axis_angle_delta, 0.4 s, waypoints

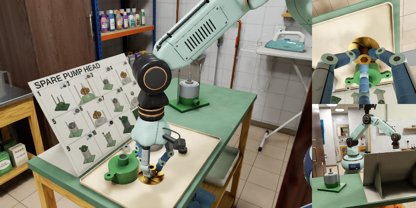R 414 376 885, 0 0 -100, 71 70 0, 17, tips 0 -16 147, 15 8 147, -13 8 147. Base. Camera 147 805 1296, 46 -78 -42, -86 -51 1

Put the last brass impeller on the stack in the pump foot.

position: 2.2 -8.5 5.1; rotation: 0.00 0.08 -1.00 3.4; gripper: 0.2; thumb: 0.0 0.9 -0.4; index: -1.2 -0.7 -0.6; middle: 1.1 -0.7 -0.6
base: 0.0 0.0 0.0
